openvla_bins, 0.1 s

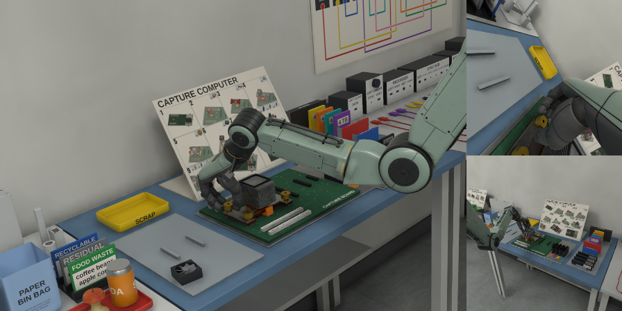R -14 117 1493, 28 78 56, -81 -12 57, 31, tips 19 31 149, 31 81 150, 8 81 150, -13 49 79. Base. Camera 1493, -11 -93 -36

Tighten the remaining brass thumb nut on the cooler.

128 128 128 125 115 123 68 128 128 128 128 128 128 128 128 128 128 128 128 128 128 128
